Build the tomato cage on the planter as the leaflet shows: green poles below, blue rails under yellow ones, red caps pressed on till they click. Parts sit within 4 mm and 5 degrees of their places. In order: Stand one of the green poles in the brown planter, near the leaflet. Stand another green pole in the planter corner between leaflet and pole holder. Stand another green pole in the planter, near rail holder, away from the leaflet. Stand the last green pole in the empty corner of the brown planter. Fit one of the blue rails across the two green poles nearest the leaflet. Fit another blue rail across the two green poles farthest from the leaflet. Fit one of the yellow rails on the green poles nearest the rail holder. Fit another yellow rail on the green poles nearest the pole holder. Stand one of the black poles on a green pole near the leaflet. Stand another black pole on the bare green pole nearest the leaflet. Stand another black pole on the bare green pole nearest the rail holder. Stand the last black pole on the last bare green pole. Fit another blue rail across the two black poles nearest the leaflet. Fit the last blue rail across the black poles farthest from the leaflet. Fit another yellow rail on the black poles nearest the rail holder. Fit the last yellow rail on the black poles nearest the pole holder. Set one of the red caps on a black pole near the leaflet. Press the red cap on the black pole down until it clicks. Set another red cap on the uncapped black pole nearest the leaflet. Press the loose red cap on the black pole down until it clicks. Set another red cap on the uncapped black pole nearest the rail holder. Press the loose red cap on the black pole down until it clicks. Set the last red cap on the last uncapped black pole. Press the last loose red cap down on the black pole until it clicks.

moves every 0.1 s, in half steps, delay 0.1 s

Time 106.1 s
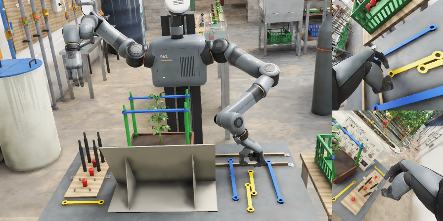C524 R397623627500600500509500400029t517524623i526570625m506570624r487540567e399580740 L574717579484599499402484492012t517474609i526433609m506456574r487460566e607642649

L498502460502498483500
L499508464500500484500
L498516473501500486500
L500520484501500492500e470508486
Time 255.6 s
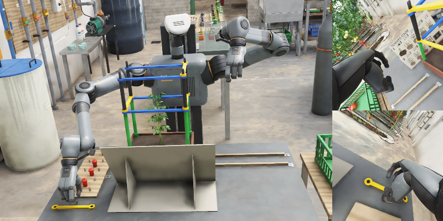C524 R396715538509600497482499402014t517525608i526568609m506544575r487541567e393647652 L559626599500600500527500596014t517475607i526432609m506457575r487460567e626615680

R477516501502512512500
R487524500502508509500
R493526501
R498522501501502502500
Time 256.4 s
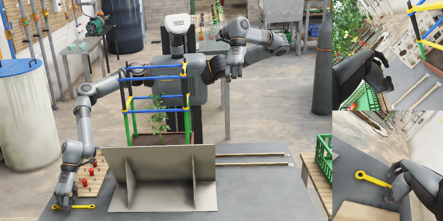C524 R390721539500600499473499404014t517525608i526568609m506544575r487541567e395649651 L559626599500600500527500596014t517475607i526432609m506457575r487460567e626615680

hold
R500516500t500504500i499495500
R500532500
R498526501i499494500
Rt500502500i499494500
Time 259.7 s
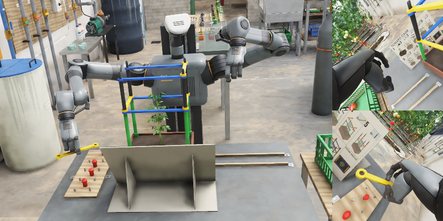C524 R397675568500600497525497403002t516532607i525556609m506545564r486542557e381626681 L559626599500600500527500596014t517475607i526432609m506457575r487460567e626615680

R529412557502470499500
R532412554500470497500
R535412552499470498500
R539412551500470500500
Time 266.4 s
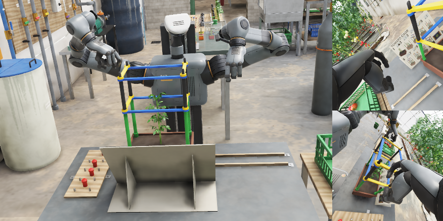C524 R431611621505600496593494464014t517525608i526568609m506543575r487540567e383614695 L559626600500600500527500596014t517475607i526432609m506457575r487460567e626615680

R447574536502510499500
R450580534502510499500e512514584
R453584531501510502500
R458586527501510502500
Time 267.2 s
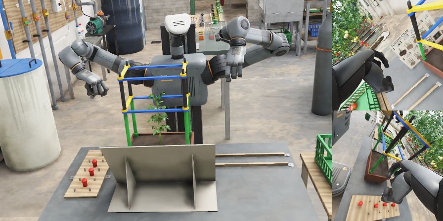C524 R410648634505600497586494450014t517525608i526568609m506543575r487540567e390618730 L559626600500600500527500596014t517475607i526432609m506457575r487460567e626615680

R485572513501508502500
R491550508
R497522503500502500500
hold
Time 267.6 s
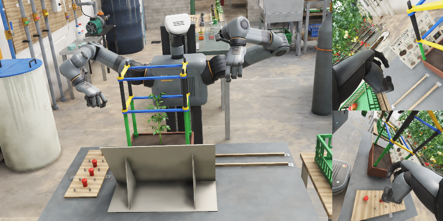C524 R407661637504600497584495446014t517525608i526568609m506543575r487540567e393618735 L559626599500600500527500596014t517475607i526432609m506457575r487460567e626615680

hold
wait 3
Rt500498503i500504505m500500504
Rt499488512i501516514m500506522
Rt499476515i502529515m500528542
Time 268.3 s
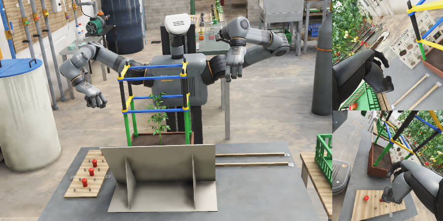C524 R407661637504600497584495445015t517525608i526569610m506543576r487540567e393618735 L559626599500600500527500596014t517475607i526432609m506457575r487460567e626615680

Rt500471511i503529508m500553543
Rt500474503i502521500m500555526
Rm500534507
Rm500517500
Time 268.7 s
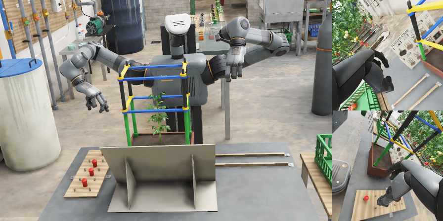C524 R407661637504600497584495445085t517495623i529602624m506590625r487540567e393618735 L559626599500600500527500596014t517475607i526432609m506457575r487460567e626615680

hold
Rm500505500
R500504500t500503501i499491501m500494500
R500512500t500509502i499486502m500488500
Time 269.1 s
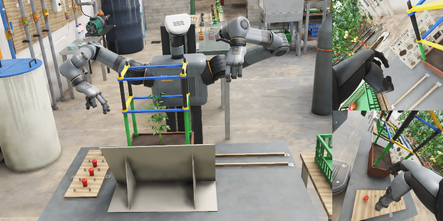C524 R407661637504600497584495446096t516488622i529606623m506606625r487540567e393618735 L559626599500600500527500596014t517475607i526432609m506457575r487460567e626615680

R500518500t500511501i499485501m500488500
R499524498t500511501i499488500m500488500
R499528498t500511500i499490500m500488500
R500530500t500511500i499489500m500488500
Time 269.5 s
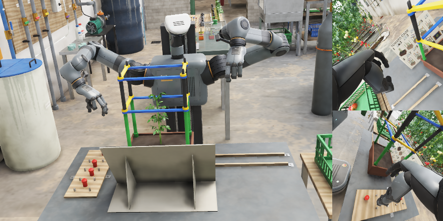C524 R407665636504600497584495445076t517499624i527589625m506593625r487540567e393618735 L559626599500600500527500596014t517475607i526432609m506457575r487460567e626615680

R500532500498500501500t500510500i499488500m500488500
R500538500t500510500i500496500m500489500
R500540500t500510500i500495500m500495500
R500542500t500499500i500498500m500499500
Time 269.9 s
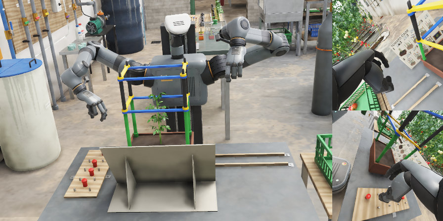C524 R407672636504600497584495446050t517511624i526576625m506578625r487540567e393617735 L559626599500600500527500596014t517475607i526432609m506457575r487460567e626615680

R499544498t501505499i499493499m500496499r500500499
R499546498t500502500i500499500m500498500r500500501
R500546500t500505500r500500501
R500544500t500506500i500499500m500498500r500500499
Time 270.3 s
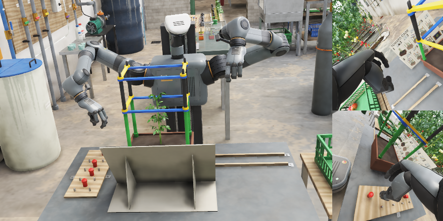C524 R406682636504600497584495446040t517517624i526572624m506574624r487540566e392617733 L559626599500600500527500596014t517475607i526432609m506457575r487460567e626615680

R500544500498500501500t500502500i500501500m500501500r500500499
R500544500m500501500r500500499
R500542500m500501500r500500501
R499540498
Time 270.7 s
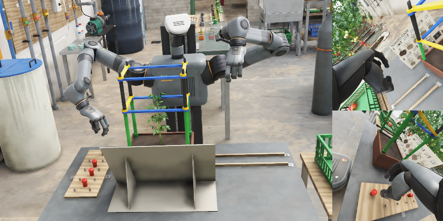C524 R406692636503600496584495446037t517520624i526573625m506574625r487540566e391616731 L559626599500600500527500596014t517475607i526432609m506457575r487460567e626615680

R499538498
R500534500
R500530500
R500528500
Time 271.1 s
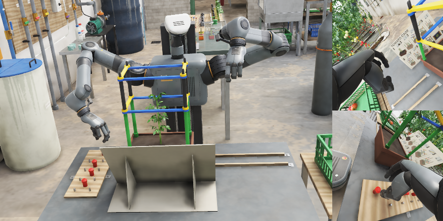C524 R406700635503600496584495446038t517520624i526574625m506574625r487540567e389616727 L559626599500600500527500596014t517475607i526432609m506457575r487460567e626615680

R500526500
R500524500
R500520500
R500516500
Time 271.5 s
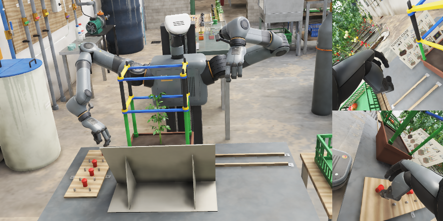C524 R406706635503600496584495446038t517520624i526574625m506574625r487540567e388617724 L559626599500600500527500596014t517475607i526432609m506457575r487460567e626615680

R500512500
hold
hold
hold
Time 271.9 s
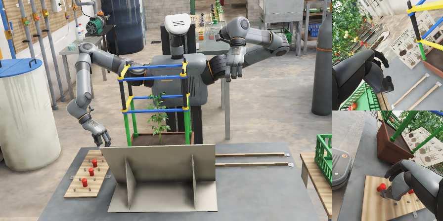C524 R406709635503600496584495446038t517520624i526574625m506574625r487540567e387617723 L559626599500600500527500596014t517475607i526432609m506457575r487460567e626615680

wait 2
R500520500t500505500i500495500m500496500
R500540500t500506500m500495500
R500534500i499495500m500495500
R500518500t500505500i499495500m500495500
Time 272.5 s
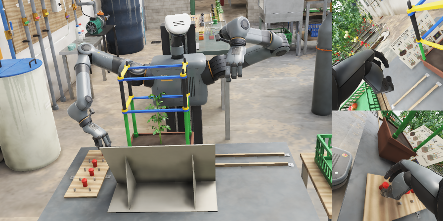C524 R406714635504600497584495446029t517524624i526570625m506570625r487540567e386618721 L559626599500600500527500596014t517475607i526432609m506457575r487460567e626615680

R498506501t500504500i499495500m500495500
Rt500504500i499494500m500495500
R500500500t500505500i499494500m500495500
Rt500502500i500496500m500495500
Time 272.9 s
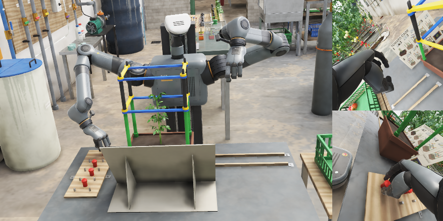C524 R406715635503600496584495446020t517528624i525564625m506565625r487540567e386618720 L559626600500600500527500596014t517475607i526432609m506457575r487460567e626615680

Rm500499500
Rt501511497i500494498m500496498r500500499
Rt502521493i499490496m500492496r500500497
Rt503528490i499486495m500489495
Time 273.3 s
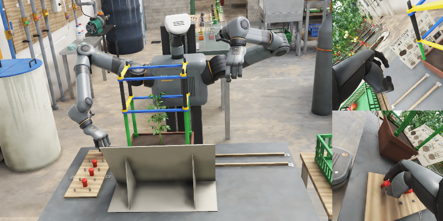C524 R406715635503600496584495446017t517529624i525562625m506563625r487540566e386618720 L559626599500600500527500596014t517475607i526432609m506457575r487460567e626615680

R500496500m500489495r500500497
R500490500i499486495m500488495r500500497
R500482500r500500497
R500480500r500500497
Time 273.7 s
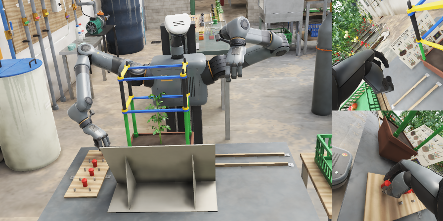C524 R406714635503600496584495446015t516531624i525562625m506562624r487540562e386618720 L559626599500600500527500596014t517475607i526432609m506457575r487460567e626615680

R500486500
Rr500500497
hold
hold
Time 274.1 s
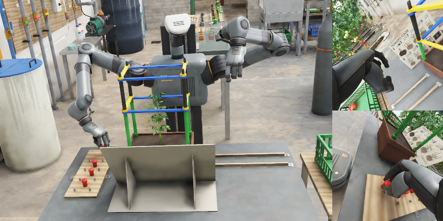C524 R406712635503600496584495446015t516531624i525562625m506562624r487540559e387617722 L559626599500600500527500596014t517475607i526432609m506457575r487460567e626615680

R500480500500502500500t504526490r500501499
R500458500500506500500
R500436500500510500500e519498542
R502420499500512500500r500501499
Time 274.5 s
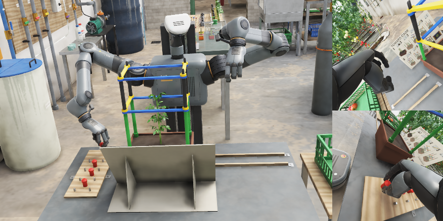C524 R406706635503600496582495443015t516531623i525562625m506563624r487541558e388617724 L559626599500600500527500596014t517475607i526432609m506457575r487460567e626615680

R502404499500512500500
R500394500502514499500
R500390500502516499500
R499392498502516499500
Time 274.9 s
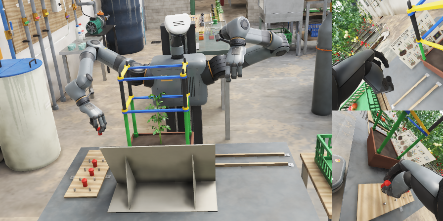C524 R406684635503600496576495435015t516531623i525562625m506563624r487542557e394616735 L559626599500600500527500596014t517475607i526432609m506457575r487460567e626615680

R499392498502514499500
R499392498502514499500
R500392497502514499500e499514508
R500392497502516499500e489524499
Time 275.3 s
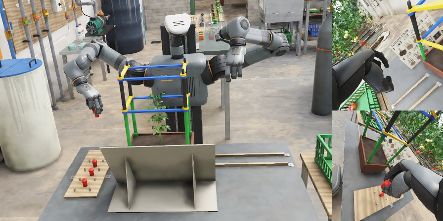C524 R406660635503600496568495427015t516531623i525562625m506563624r487542557e397616740 L559626599500600500527500596014t517475607i526432609m506457575r487460567e626615680

R500392497500516500500e480526488
R503392497500514500500e478516479
R508392494502514499500
R515394490502516499500
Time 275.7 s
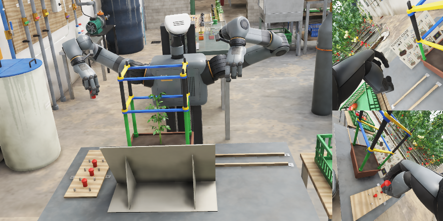C524 R407636635503600496559495419015t516531623i525562625m506563624r487542557e394621738 L559626600500600500527500596014t517475607i526432609m506457575r487460567e626615680

R524394488501516502500
R533398483501516502500
R546408477502514499500
R561420470502514499500
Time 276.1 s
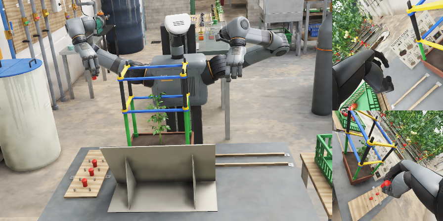C524 R413613632502600496549496413015t516531623i525562625m506563624r487542557e389618728 L559626600500600500527500596014t517475607i526432609m506457575r487460567e626615680

R576438463500516500500
R587454457500516500500
R594462457500516500500
R595468455500516500500
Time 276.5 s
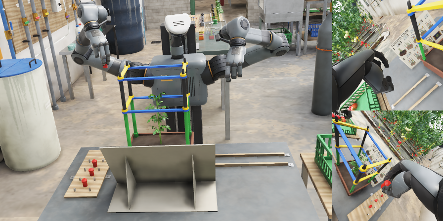C524 R430600624503600497539496408015t516531623i525562625m506563624r487542557e384614707 L559626600500600500526500596014t517475607i526432609m506457575r487460567e626615680

R595470455500516500500e519480378
R597472457499516498500
R599474457497514500500
R598478456500514500500
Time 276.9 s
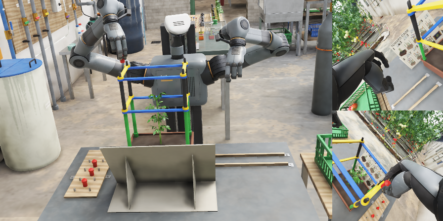C524 R451593614503600496527496404015t516531623i525562625m506563624r487542557e387610680 L559626599500600500526500596014t517475607i526432609m506457575r487460567e626615680

R598478456500516500500
R598478456499516498500
R598480456499514498500e577460442
R597482457499514498500e581458454
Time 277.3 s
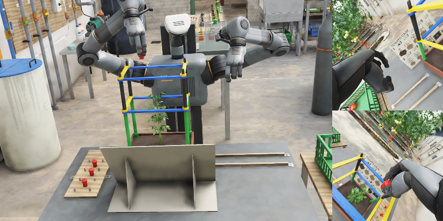C524 R472589604503600497516496401015t516531623i525562625m506563624r487542557e401602660 L559626599500600500526500596014t517475607i526432609m506457575r487460567e626615680

R597482457497516500500e582452471
R597484457497516500500e587454477
R597486457499514498500e593464475
R594494457499514498500
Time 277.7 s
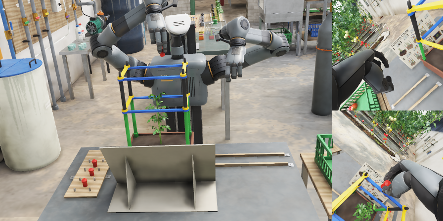C524 R494585595503600496504496400015t516531623i525562625m506563624r487542557e420592652 L559626600500600500527500596014t517475607i526432609m506457575r487460567e626615680

R580508462499514498500
R562524472499510498500
R533534483499506498500t505525490r500501500
R508540494
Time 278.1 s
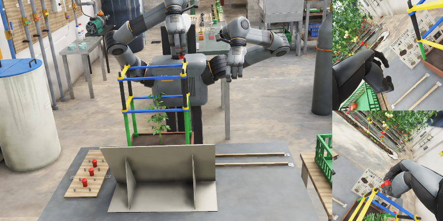C524 R510588587503600496496497400015t516531623i525562625m506563624r487542557e438589647 L559626599500600500526500596014t517475607i526432609m506457575r487460567e626615680

R497526500
hold
hold
hold
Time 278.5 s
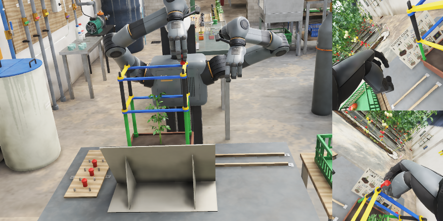C524 R510592587503600496495496400015t518531623i525562625m506562624r486543557e437591645 L559626599500600500527500596014t517475607i526432609m506457575r487460567e626615680

hold
hold
R498500501
hold
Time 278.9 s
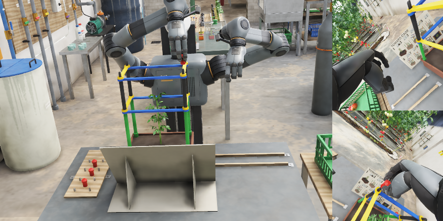C524 R510592587503600496495496400015t518531623i525562625m506562624r486543557e437591645 L559626599500600500527500596014t517475607i526432609m506457575r487460567e626615680

R500508503497500503500
R500522503494498502500
R497528503494498502500t503525491i499485495m500488494
R496522501
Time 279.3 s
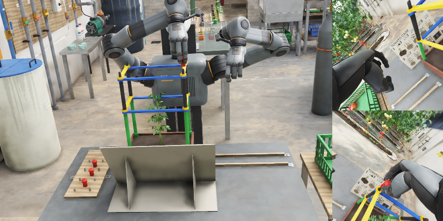C524 R510595587502600493496493400015t518531623i525562625m506562624r486543557e435592645 L559626599500600500527500596014t517475607i526432609m506457575r487460567e626615680

R500516500
R501512502
R501510502
R500510500e494498502
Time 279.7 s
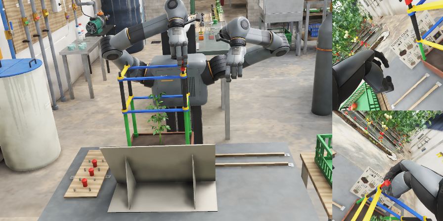C524 R510599587502600492496493400015t518531623i525562625m506562624r486543557e433594645 L559626599500600500527500596014t517475607i526432609m506457575r487460567e626615680

R499508498
hold
hold
hold
R498506501t501513497i499493498m500494498
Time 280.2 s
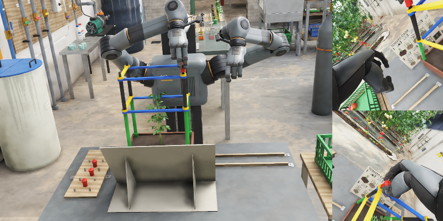C524 R510600587502600493496493400015t518531623i525562625m506562624r486543557e432593645 L559626599500600500527500596014t517475607i526432609m506457575r487460567e626615680

R498512501t501500500i500499500m500499500
R500510500t500499500i500501500m500501500
Rt500499500i500502500m500502500
R501500502t500499500i500502500m500502500
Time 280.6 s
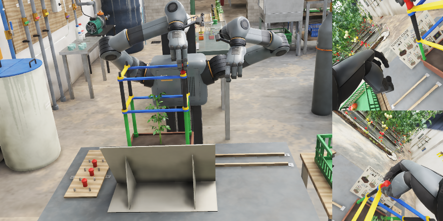C524 R510601587502600492496492400019t518528624i525563625m506563624r486543557e431594644 L559626599500600500527500596014t517475607i526432609m506457575r487460567e626615680

R500494500t500498500i500503500m500503500
R500478500t500496500i501505500m500506500r500499504
R500464500t499497500m500504500r500499505
R501472502r500499505
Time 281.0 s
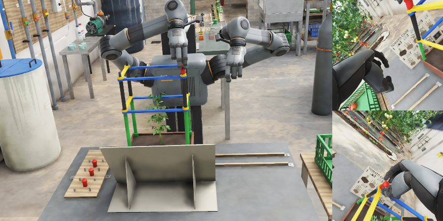C524 R510599587502600493496493400026t518525624i525568625m506568624r487542559e432593645 L559626599500600500527500596014t517475607i526432609m506457575r487460567e626615680

Rr500499505
Rr500499504
Rr500499504
Rt500504499i500496499m500498500
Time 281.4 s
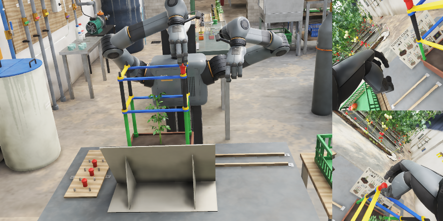C524 R510596587502600493496493400028t517524624i526569625m506569624r487541565e434592645 L559626599500600500527500596014t517475607i526432609m506457575r487460567e626615680

R499500498t500506499i499493499m500495500
Rt500505500
Rt500503500m500495500
Rt500503500i500497500m500495500
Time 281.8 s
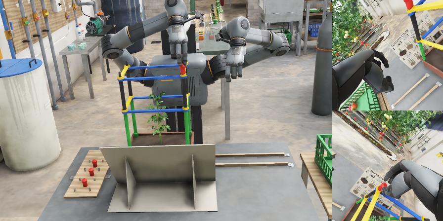C524 R510596587502600493496493400018t517529623i525563624m506564624r487541567e434592645 L559626599500600500527500596014t517475607i526432609m506457575r487460567e626615680

Rt500504500i500497500m500495500
Ri500497500m500495500
Rt500504500i500496500m500495500
Rt500504500m500495500
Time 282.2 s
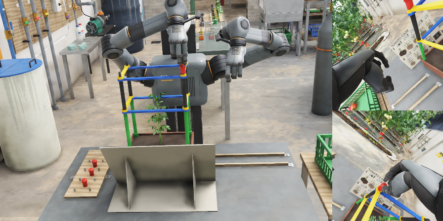C524 R510596587502600493496493400009t517533623i525560624m506558625r487541567e434592645 L559626599500600500527500596014t517475607i526432609m506457575r487460567e626615680

Rt500504500i500496500m500495500
Rt500504500i500496500m500495500
Rt500504500i500496500
Rt500504500i500496500m500500499
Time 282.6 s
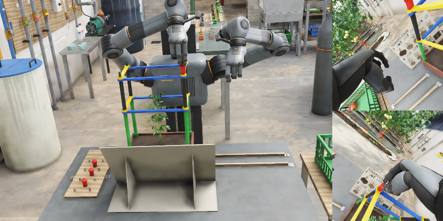C524 R510596587502600493496493400000t517537624i524555624m506553625r487541567e434592645 L559626599500600500527500596014t517475607i526432609m506457575r487460567e626615680

Ri500498500m500499499
Rt500506498i500497499m500496498r500500499
Rt501507498m500495499r500500498
Rt501508497i500496498r500500497
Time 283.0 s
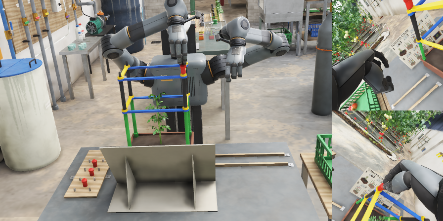C524 R510596587502600493496493400000t517541623i524553624m506551624r487541566e434592645 L559626599500600500527500596014t517475607i526432609m506457575r487460567e626615680

R500502500t501508497m500496498r500500497
Rt501509497i500495498r500500497
Rt501510497m500496498r500500497
R500502500t501510496i500494498m500496498r500500497
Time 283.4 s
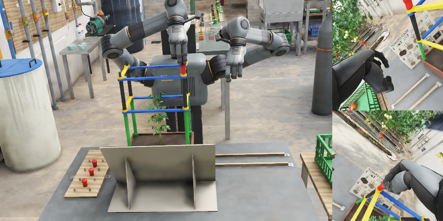C524 R510596587502600493496493400000t517542623i524553624m506549623r487541562e434592645 L559626599500600500527500596014t517475607i526432609m506457575r487460567e626615680

R500506500t501505498i500497499m500497499r500501498
R500510500t501503498m500498499r500501500
R500516497t501504499r500500501
R500524497r500500502
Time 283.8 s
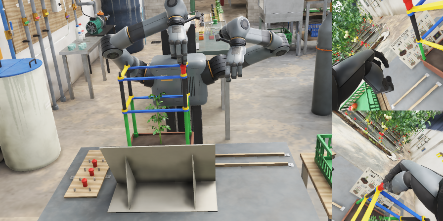C524 R510597587502600492496492400000t517542623i524553624m506549623r487541560e433593645 L559626600500600500527500596014t517475607i526432609m506457575r487460567e626615680

R502532496
R501536494i500497499m500498500r500500502
R501540492
R502540490
